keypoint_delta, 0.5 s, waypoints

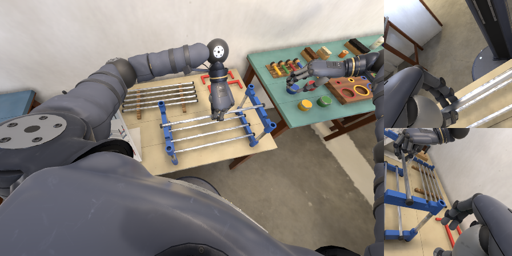R 410 419 396, -33 94 10, -89 -34 29, 36, tips 15 21 124, 24 72 126, 6 72 125, -10 40 66, -21 39 60. L 89 473 301, 0 100 0, -26 0 97, 7, tips 14 -36 124, 24 -58 125, 6 -59 125, -10 -43 56, -22 -41 51. Base. Head 25 63. Camera 684, 0 89 45, 100 0 0

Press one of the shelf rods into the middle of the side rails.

R499500500497498501505501498t500500500i500500500m499500500r500500500l501500499 L500502500497499507501499492t500504500i499496500m500496500r500501500l501502502 B500500499
